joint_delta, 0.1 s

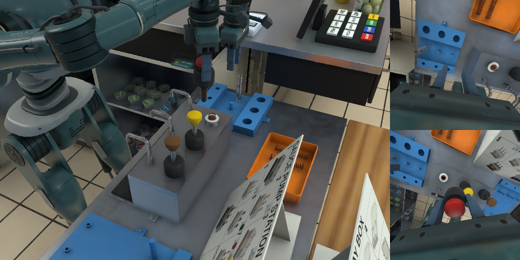R joints 105 1 -88 73 -77 97 -143, 455 65 1122, 0 -1 -100, 59 -81 1, 51. L joints 110 55 -110 104 100 -84 -132, 453 272 1038, -1 0 -100, 4 -100 0, 34. Torso joints 441. Base. Camera 790 -630 1567, -36 69 -63, 89 45 -1

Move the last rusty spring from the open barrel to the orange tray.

R514587493579517500539492 L477433503506497532570500 B500500500
